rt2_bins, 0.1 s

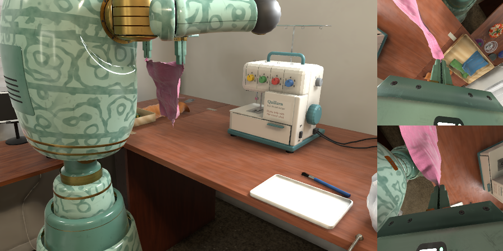R 317 -114 310, 2 0 -100, 98 -17 2, 2. L 361 127 310, 0 0 -100, -51 86 0, 2. Base. Camera -355 -870 416, 65 69 -31, 73 -68 0

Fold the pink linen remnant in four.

0 128 127 125 128 128 128 246 128 128 125 128 128 128 246 128 128 128
